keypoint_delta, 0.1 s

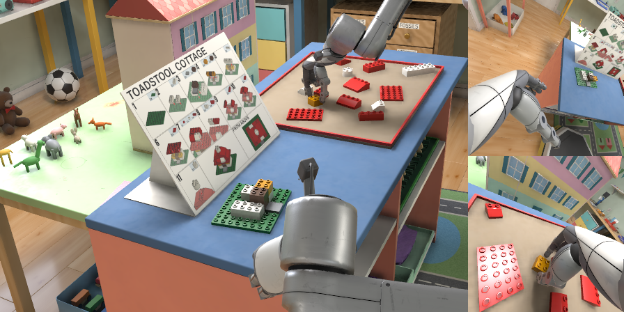R 186 681 1590, 1 100 0, -51 0 86, 23, tips 14 23 134, 16 78 135, 7 47 80, -11 43 71. L 69 540 682, 49 57 66, 84 -50 -19, 104, tips 9 10 133, 25 -112 135, 6 -113 135, -11 -113 131. Base. Camera 716, -3 48 88, 100 7 0

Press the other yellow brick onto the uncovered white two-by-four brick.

R500504500497499504501499496t500503500i500497500m500500500r500500500 L500500500 B500500500
